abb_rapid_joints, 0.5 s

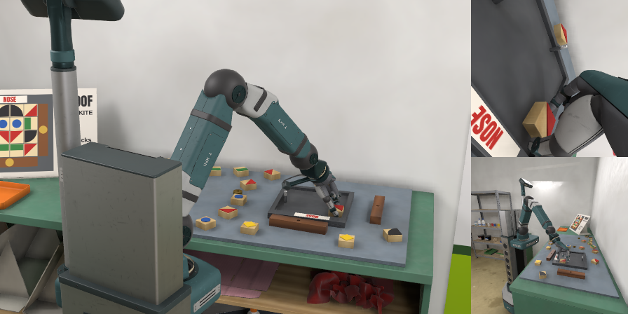R joints 18 23 111 1 -42, 619 -189 39, 12 -46 -88, 97 25 0, 28, tips 15 17 124, 15 77 126, 6 43 72. Torso joints 489. Base. Camera -1081 -833 821, 82 47 -33, 51 -86 2
MoveAbsJ [17.6,23.3,110.8,0.7,-42.0], vmax, fine, tool0;
g_MoveTo 28.4;
Set_thumb [14.7,16.7,124.3];
Set_index [14.9,76.9,125.8];
Set_middle [6.1,43.4,71.6];
Set_torso [489.5];
Set_base [0.0,0.0,0.0];

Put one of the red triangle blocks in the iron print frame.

MoveAbsJ [17.3,28.8,93.6,30.3,-39.3], vmax, fine, tool0;
g_MoveTo 28.8;
Set_thumb [14.5,16.3,124.4];
Set_index [14.9,77.2,125.9];
Set_middle [6.1,43.6,73.4];
Set_base [0.1,0.0,0.0];
